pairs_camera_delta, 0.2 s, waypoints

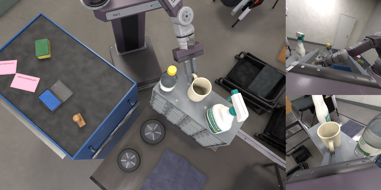R 211 -71 874, 26 84 47, -93 35 -12, 14. L 271 -329 707, -70 72 -1, -70 -68 19, 110. Camera 1917, 1 -29 -96

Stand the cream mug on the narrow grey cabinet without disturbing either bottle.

R: position x=+0 y=+1 z=+4 rotation rx=-0.3 ry=+0.1 rz=+0.0 grip=-14 | L: position x=+0 y=+0 z=+0 rotation rx=+0.0 ry=+0.1 rz=+0.0
